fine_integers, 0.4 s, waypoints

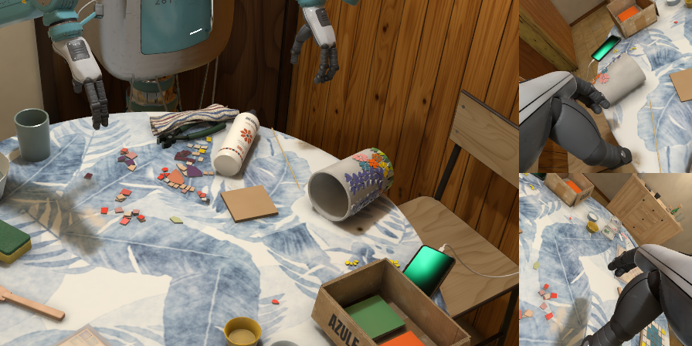R 487 -385 1004, 0 1 -100, 100 -6 0, 96, tips 15 -21 118, 21 112 121, 4 113 122. L 536 114 985, -12 -19 -97, -97 -17 15, 65, tips 15 -8 125, 21 -87 126, 4 -90 125. Camera 1779 -902 1904, -64 47 -61, 55 83 7
48718,-38488,100409,-22867,-21477,-167,9600,1522,-2074,11806,2106,11176,12066,392,11275,12158,53634,11381,98520,22440,-18603,468,6536,1536,-823,12462,2104,-8717,12569,419,-9001,12533

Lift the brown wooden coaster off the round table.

53506,-29928,96942,-23500,-21054,-66,9600,1523,-2131,11730,2111,11050,12138,391,11105,12270,53132,12620,96493,22216,-15398,825,6162,1541,-838,12449,2101,-8578,12507,417,-8639,12526
